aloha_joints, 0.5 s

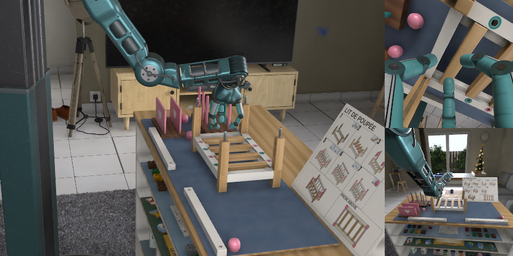R joints -4 28 72 49 -105 92, 510 129 115, -4 13 -99, 24 -96 -14, 39, tips 0 -28 152, 24 14 152, -24 14 151. Torso joints 745. Base. Camera 466 -1671 795, -3 93 -36, 100 5 4
[-0.069, 0.497, 1.258, 0.854, -1.830, 1.598, 0.26, 0.000, -0.028, 0.152, 0.024, 0.014, 0.152, -0.024, 0.014, 0.151, 0.745, 0.000, 0.000, 0.000]

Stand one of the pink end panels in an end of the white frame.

[-0.304, 0.384, 1.715, 0.754, -1.785, 2.153, 0.28, 0.000, -0.029, 0.152, 0.025, 0.015, 0.152, -0.025, 0.014, 0.152, 0.745, 0.000, 0.000, 0.000]
